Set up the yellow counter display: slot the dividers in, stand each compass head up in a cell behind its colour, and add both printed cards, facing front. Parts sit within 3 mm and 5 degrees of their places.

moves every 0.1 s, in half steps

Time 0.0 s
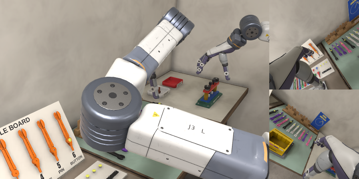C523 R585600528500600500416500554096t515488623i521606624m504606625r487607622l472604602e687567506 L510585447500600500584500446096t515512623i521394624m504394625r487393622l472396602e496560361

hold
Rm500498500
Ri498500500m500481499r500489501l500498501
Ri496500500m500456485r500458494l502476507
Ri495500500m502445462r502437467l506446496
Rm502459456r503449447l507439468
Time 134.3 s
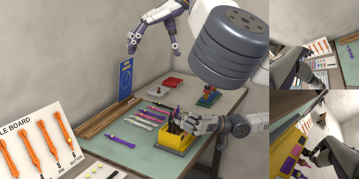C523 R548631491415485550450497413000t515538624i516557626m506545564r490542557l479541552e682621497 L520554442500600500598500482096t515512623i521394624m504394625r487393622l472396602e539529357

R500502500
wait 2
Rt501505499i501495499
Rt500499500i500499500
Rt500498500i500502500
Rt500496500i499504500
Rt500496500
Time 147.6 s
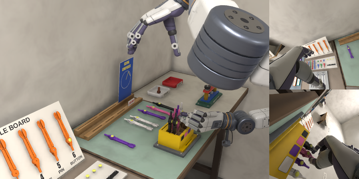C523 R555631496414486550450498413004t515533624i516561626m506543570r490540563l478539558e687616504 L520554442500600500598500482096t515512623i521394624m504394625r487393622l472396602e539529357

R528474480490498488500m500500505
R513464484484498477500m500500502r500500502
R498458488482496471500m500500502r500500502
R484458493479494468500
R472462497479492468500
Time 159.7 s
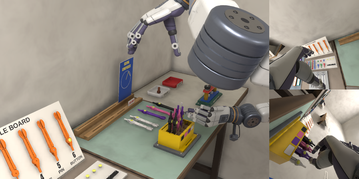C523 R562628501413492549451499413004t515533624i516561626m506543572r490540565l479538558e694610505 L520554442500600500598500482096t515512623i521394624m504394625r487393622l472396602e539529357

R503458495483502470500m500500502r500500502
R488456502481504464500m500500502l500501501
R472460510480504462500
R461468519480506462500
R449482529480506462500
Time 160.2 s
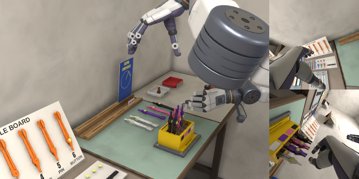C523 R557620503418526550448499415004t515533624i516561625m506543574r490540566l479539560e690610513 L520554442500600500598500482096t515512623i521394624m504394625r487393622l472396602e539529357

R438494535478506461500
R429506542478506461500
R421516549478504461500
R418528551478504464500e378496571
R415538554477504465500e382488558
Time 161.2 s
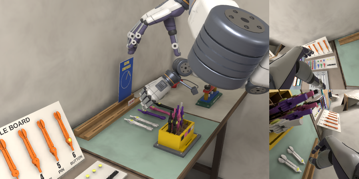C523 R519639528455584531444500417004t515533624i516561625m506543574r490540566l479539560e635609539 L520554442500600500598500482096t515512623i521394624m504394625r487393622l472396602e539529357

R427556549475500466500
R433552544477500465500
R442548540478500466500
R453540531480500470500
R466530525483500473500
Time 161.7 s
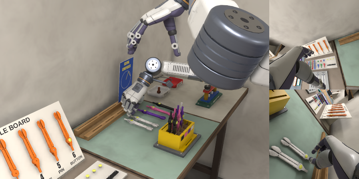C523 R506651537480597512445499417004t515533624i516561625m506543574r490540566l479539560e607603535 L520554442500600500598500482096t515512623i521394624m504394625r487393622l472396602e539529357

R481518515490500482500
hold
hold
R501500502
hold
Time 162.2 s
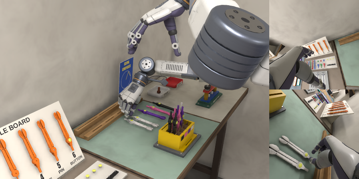C523 R504652538486599510445500417004t515533624i516561625m506543574r490540566l479539560e599599533 L520554442500600500598500482096t515512623i521394624m504394625r487393622l472396602e539529357

R500506503t500497500i500503500
R501518504
R501524504500502500500
R501526504
R500522503i499501500
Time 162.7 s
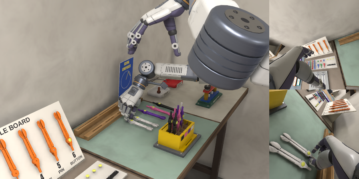C523 R505657539486599510444500417008t515530624i516563625m506543574r490540566l479539560e598599532 L520554442500600500598500482096t515512623i521394624m504394625r487393622l472396602e539529357

R500516500
R499508498
hold
hold
hold
Rt500505500i501496500
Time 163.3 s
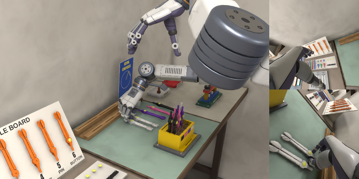C523 R504658539486598510444500417008t515530624i515563625m506543574r490540566l479539560e598600531 L520554442500600500598500482096t515512623i521394624m504394625r487393622l472396602e539529357

hold
Rt500506500i501495500
Rt500505500i501494500
Rt500505500
Rt500505500i501493500
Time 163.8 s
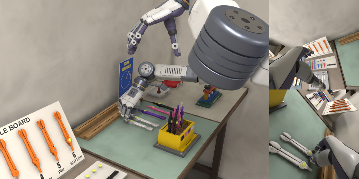C523 R504658539485598510444500417000t515537625i516560627m506543574r490540566l479539560e598600531 L520554442500600500598500482096t515512623i521394624m504394625r487393622l472396602e539529357

Rt500502499i500495498
Rt500506498i501491497m500500498r500500498l500500498
Rt501508497i502490496m500500497r500500497l501500497
Rt501509497i502490497m500500497
Rm500500497r500500497l501501497
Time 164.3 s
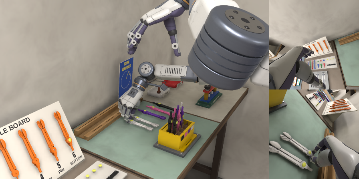C523 R504658539485598510444500417000t515538624i516558626m506544571r490540563l479539557e598600531 L520554442500600500598500482096t515512623i521394624m504394625r487393622l472396602e539529357

R503500503m500500497r500500497
R503494503501500502500m500500497r500500497l500500498
R507480496506498511500m500500497r500500497l500500498
R515462490513498523500
R530444489517496533500m500500497r500501498l500501498
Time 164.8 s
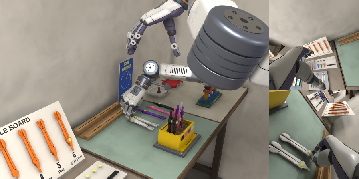C523 R506653538476596515445500417000t515538624i516558626m507544567r490540559l479540553e604602534 L519554442500600500598500482096t515512623i521394624m504394625r487393622l472396602e539529357

R541430490518496537500
R553422493518494537500
R561420492518494537500m500501498r499501499l500501499
R569418493517492540500e619502529
R578416491517494540500e624496523
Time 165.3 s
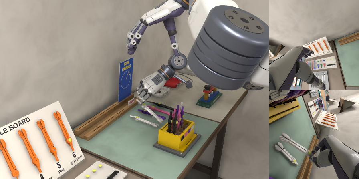C523 R519634536446580527450496414000t515538624i516558626m507545564r490541558l478542552e632606542 L520554442500600500598500482096t515512623i521394624m504394625r487393622l472396602e539529357

R585418487517494540500r500501499e629492516
R588426485517496540500e629488506
R593436478519498539500e632492488
R594446473519500539500e631496468
R593458465520500538500e628504448
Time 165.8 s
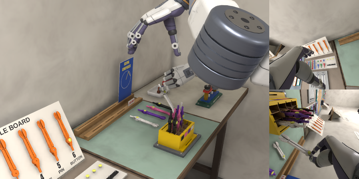C523 R540616531423553536454494412000t515538624i516557626m507545564r490542557l478542552e663604541 L520554442500600500598500482096t515512623i521394624m504394625r487393622l472396602e539529357

R591468460520502538500
R583476453522504536500
R573484451523506538500
R562490447523506538500
R551498446522506536500
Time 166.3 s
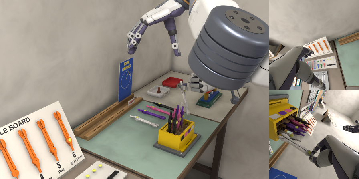C523 R558610519414519546452496412000t515538624i516557626m507545564r490542557l478542552e690603524 L520554442500600500598500482096t515512623i521394624m504394625r487393622l472396602e539529357

R537504447523506535500
R523510453523506535500
R508512460523504535500
R500514469521500532500
R496510483512500521500
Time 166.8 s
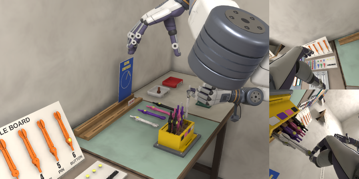C523 R562611509414486550450498413000t515538624i516557626m507545564r490542557l478542552e695600521 L520554442500600500598500482096t515512623i521394624m504394625r487393622l472396602e539529357

hold
hold
R502500499500498500500
hold
hold
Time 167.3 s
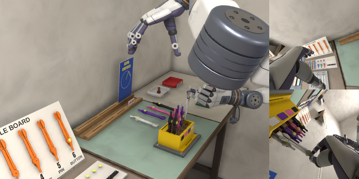C523 R562611509415483549450498413000t515538624i516557626m507545564r490542557l478542552e694600523 L520554442500600500598500482096t515512623i521394624m504394625r487393622l472396602e539529357

hold
Rl501499501
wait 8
R498500504497502497500
R496500508496502495500
R495500509494502492500
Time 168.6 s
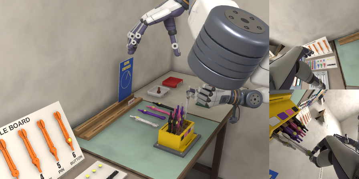C523 R562611510415486550450498414000t515538624i516557626m507545564r490542557l479541552e694601522 L520554442500600500598500482096t515512623i521394624m504394625r487393622l472396602e539529357

R495502509494500492500
R495516507e494498508
R498534504e488496517
R500554500e485500517
R500562500e481504515
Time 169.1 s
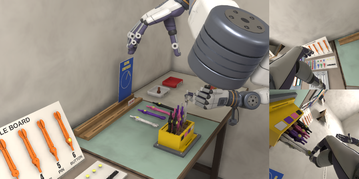C523 R561617511414490551450497414000t515538624i516557626m507545564r490542557l479541552e693601524 L520554442500600500598500482096t515512623i521394624m504394625r487393622l472396602e539529357

R500562500e480506514
R500558500e482508510
R500542500e487508506
R500528500e493506504
R500514500e494502502
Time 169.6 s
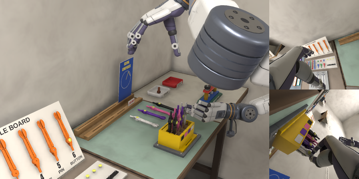C523 R561630511414490551449497414000t515538624i516557626m507545564r490542557l479541552e689602526 L520554442500600500598500482096t515512623i521394624m504394625r487393622l472396602e539529357

R500508500e497502500
R500504500
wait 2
Rt501506498i501493498
Rt500502499i500498499
Rt500499500i500501500
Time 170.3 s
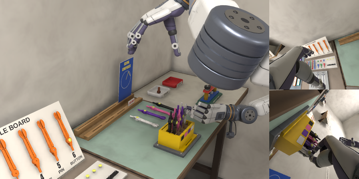C523 R561631511414490551450497414000t515537624i516557626m507545564r490542557l479541552e688603526 L520554442500600500598500482096t515512623i521394624m504394625r487393622l472396602e539529357

Rt500497500i500503500
Rt500496500i500504500
Rt500497500
Ri499501500m500500502r500499502l500500502
Rr500499504l500500503
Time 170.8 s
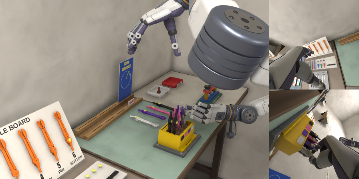C523 R561631511414490551449497414005t515533624i516562626m507545564r490542558l479541553e689603526 L520554442500600500598500482096t515512623i521394624m504394625r487393622l472396602e539529357

R503500497m500499507l500499503
R516498492m500499504
R531494485m500497505r500500502l500500502
R536494491496502493500m500499504r500500502l500500502
R533496502494502487500r500500502
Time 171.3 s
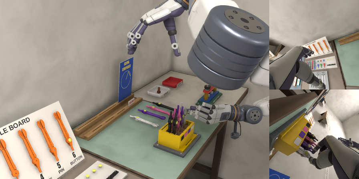C523 R566630509414492551449497414003t515533624i516561626m507542571r490541562l478540557e693600525 L520554442500600500598500482096t515512623i521394624m504394625r487393622l472396602e539529357

R525502515490502482500r500500502l500500502
R517504525491504479500m499501502r500500502
R509506534489504478500r500500502
R504508540489506478500l501499501
R499512547491506476500r500499501
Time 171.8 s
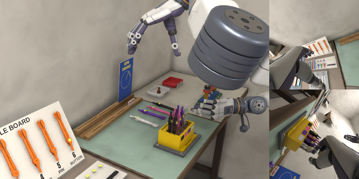C523 R570632515416511553446499416004t515533624i516561626m506543574r490541565l478540559e698595523 L520554442500600500598500482096t515512623i521394624m504394625r487393622l472396602e539529357

R495514553491506476500r500499501
R488514559489506478500
R482514564489508478500
R474516570488508476500e477534491
R471518572487506475500e466534502
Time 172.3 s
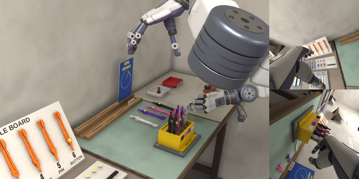C523 R567636528422529556442502418004t515533624i516561626m506543574r490540566l479539559e696599522 L520554442500600500598500482096t515512623i521394624m504394625r487393622l472396602e539529357

R467520573484504474500e454526522
R464520576484504474500
R461520578481504474500
R459518580480504472500
R458518578478502469500
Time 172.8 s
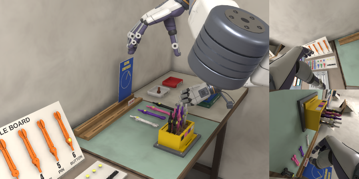C523 R559642549434555552440504420004t515533624i516561626m506543574r490540566l479539559e683601533 L520554442500600500598500482096t515512623i521394624m504394625r487393622l472396602e539529357

R458520578476502468500
R457518577475500469500e412474566
R457518577473500467500e405480554
R457516574473498467500
R460514568473498467500
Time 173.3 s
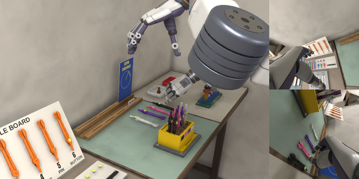C523 R549647567453580537441502419004t515533624i516561626m506543574r490540566l479539559e661595549 L520554442500600500598500482096t515512623i521394624m504394625r487393622l472396602e539529357

R462514562473498467500
R463514559475500466500
R465512552476500468500
R468510547479498471500
R472508538481498474500
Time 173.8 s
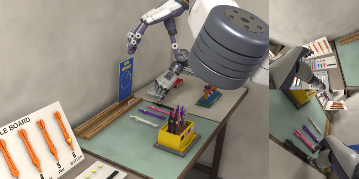C523 R542651580476596517443500418004t515533624i516561626m506543574r490540566l479539559e632593552 L520554442500600500598500482096t515512623i521394624m504394625r487393622l472396602e539529357

R478506530485500479500
R488502517491500486500
R495500507
hold
hold
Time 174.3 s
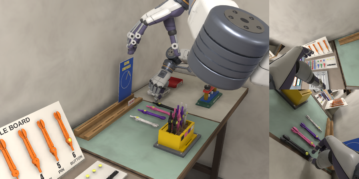C523 R539652584486599510443500418004t515533624i516561626m506543574r490540566l479539559e617589551 L520554442500600500598500482096t515512623i521394624m504394625r487393622l472396602e539529357

hold
R497512500t500496500i500503499
R495522497
R493528495t500497500
R496524498
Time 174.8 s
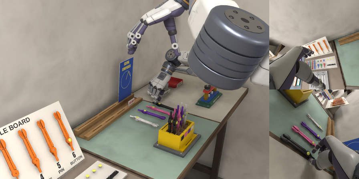C523 R538656583486598510443500418008t515530624i516563625m506544574r490540566l479539559e615590550 L520554442500600500598500482096t515512623i521394624m504394625r487393622l472396602e539529357

R499518498
R500512500
hold
hold
R500502500
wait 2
Rt500505500i500497500
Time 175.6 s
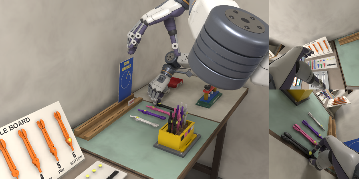C523 R538658583486598510443500418009t515530624i516564625m506544574r490540566l479539559e613590549 L520554442500600500598500482096t515512623i521394624m504394625r487393622l472396602e539529357

hold
Rt500505500
Rt500506500i500497501
Ri500497501
Rt500506499i500496500
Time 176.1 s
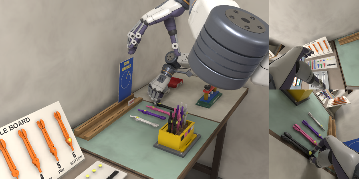C523 R538658583486598510443500418001t515536625i516559626m506543574r490540566l479539559e614590549 L520554442500600500598500482096t515512623i521394624m504394625r487393622l472396602e539529357

Rt500501500i500496500
Rt501505498i501494498m500500499r500500499
Rt501509497i501491497m501500497r500500497l500500497
Rl501500497
Rt501509497m500500497r500500497
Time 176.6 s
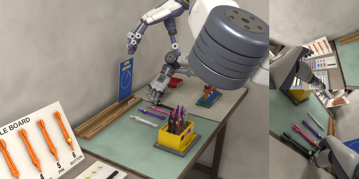C523 R538658583486598510443500418000t515537624i516557626m507544572r490540563l479539557e613590549 L520554442500600500598500482096t515512623i521394624m504394625r487393622l472396602e539529357

Ri501491497m500500497r500500497l501501497
Rm500500497
R501498502t501508498m500500497r500500497l500500498
R505490496503500503500m500500497r500500497l500500498
R513478484509498511500
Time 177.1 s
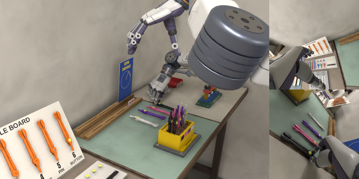C523 R538657583485598510443500418000t515537624i516557626m507544568r490540559l479540554e615591549 L520554442500600500598500482096t515512623i521394624m504394625r487393622l472396602e539529357

R522468470512498518500m500500497r500501498l500501498
R533458455516500526500e638508524
R539450443517500530500e647488525
R543446429518498532500m500501498r499501499l500501499e644472522
R542444419517496533500e633476505
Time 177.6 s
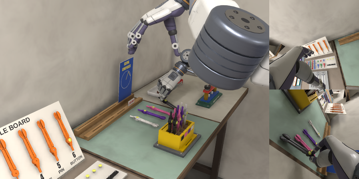C523 R545647572466591524443500418000t515537624i516557626m507544565r490541557l479541552e647591554 L520554442500600500598500482096t515512623i521394624m504394625r487393622l472396602e539529357

R546444414517496533500e623496483
R549442411518498535500r500502499e619508465
R554440407522498536500e616512452
R553440403522498536500e608516443
R550442400522498536500e598526430
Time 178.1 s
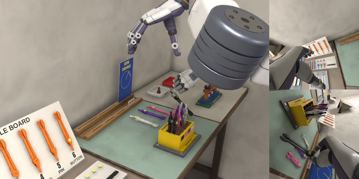C523 R555632551441572537445498416000t515537624i516557626m507545564r490543556l478541551e676591546 L520554442500600500598500482096t515512623i521394624m504394625r487393622l472396602e539529357

R543446398522498536500e586534419
R538448397522498536500e575538408
R531450392522498536500e564544399
R523454389522498536500e554548392
R512460385523498538500e539550386
